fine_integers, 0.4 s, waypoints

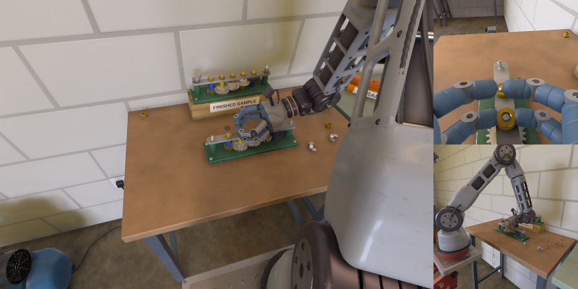R 709 0 82, 10 91 -41, 99 -11 2, 4, tips 18 -15 128, 18 5 126, -18 15 131, -18 -15 130. Base. Head -15 48. Camera 300 169 497, 65 -18 -74, -26 -97 0
70887,42,8192,-16049,-14589,-10510,401,1832,-1485,12752,1842,516,12588,-1842,1518,13051,-1842,-1510,13036,0,0,0,-2648,8290

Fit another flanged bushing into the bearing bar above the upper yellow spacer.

70899,41,8176,-16042,-14597,-10516,4389,1830,-3030,13185,1842,2966,13038,-1842,3110,13097,-1842,-3114,13085,0,9,0,-2650,8290
